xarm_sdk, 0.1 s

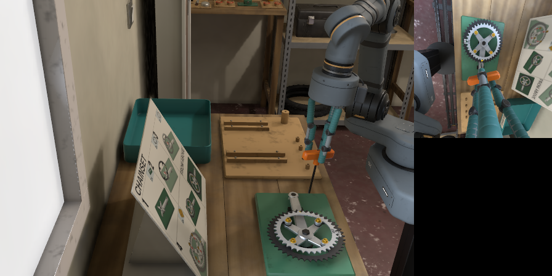R 368 157 220, 9 5 -99, 67 74 10, 27. Base. Camera 652 1112 799, -2 -87 -49, -100 1 2
arm.set_servo_cartesian([368.4, 157.2, 220.2, 174.4, 1.6, 137.8])
arm.set_gripper_position(179)
base.move(0.0, 0.0, 0.0)

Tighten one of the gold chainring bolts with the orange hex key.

arm.set_servo_cartesian([357.6, 196.9, 202.2, 179.5, -0.1, 144.8])
arm.set_gripper_position(0)
base.move(0.0, -0.2, 0.0)
